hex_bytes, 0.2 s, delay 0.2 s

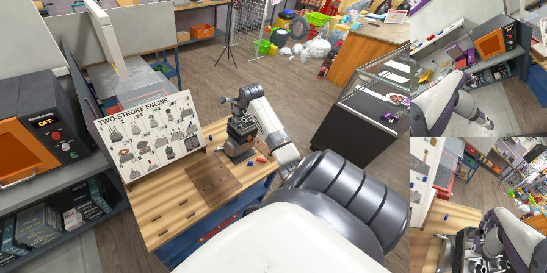R 138 575 663, 1 100 -1, -13 1 99, 10, tips 17 29 106, 17 65 108, 6 43 74, -10 41 65, -21 39 58. L -575 301 -156, 12 98 12, 70 0 -71, 96, tips 15 12 123, 21 -106 124, 4 -106 125, -13 -107 122, -28 -104 102. Base. Head -44 47. Camera 816, 0 73 68, 100 0 0

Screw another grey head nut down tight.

8028098037ED80D3DCE64800800800800800800800800800800800800800800800800800800800800800000800800800800800800800800800800800800800800800800800800800800
